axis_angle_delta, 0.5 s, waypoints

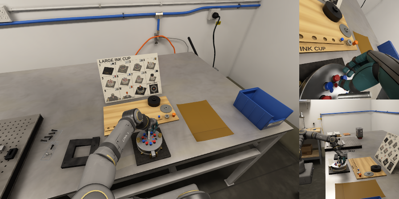R 442 10 69, -7 -4 -100, 51 -86 0, 16, tips 13 25 105, 20 54 106, 5 54 106. Base. Camera 21 137 661, 73 -21 -65, -27 -96 0

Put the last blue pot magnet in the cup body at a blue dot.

position: 6.2 -4.5 1.3; rotation: 0.05 -0.14 -0.99 16.9; gripper: 2.2; thumb: 0.0 -0.2 0.0; index: 0.0 0.2 0.0; middle: 0.0 0.2 0.0
base: 0.0 0.0 0.0
